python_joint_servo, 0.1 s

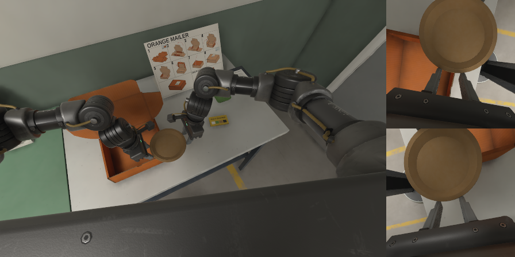R joints 64 13 -87 89 -74 -17 54, 450 -21 138, -7 24 -97, 96 28 0, 39. L joints 63 33 -93 115 -67 -29 89, 402 141 138, 7 -24 -97, -96 -29 0, 40. Torso joints 932. Base. Head -7 60. Camera 116 -8 791, 49 -6 -87, -12 -99 0
right.servo_j([1.116, 0.223, -1.517, 1.555, -1.285, -0.303, 0.941])
right.gripper.move(0.039)
left.servo_j([1.096, 0.583, -1.619, 2.008, -1.166, -0.503, 1.561])
left.gripper.move(0.040)
torso.move(0.932)
base.move(0.000, 0.000, 0.000)
head.move(-0.120, 1.050)

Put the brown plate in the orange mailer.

right.servo_j([1.114, 0.221, -1.515, 1.555, -1.278, -0.299, 0.933])
left.servo_j([1.095, 0.583, -1.615, 2.008, -1.157, -0.502, 1.551])
base.move(0.001, 0.000, 0.009)
head.move(-0.122, 1.048)
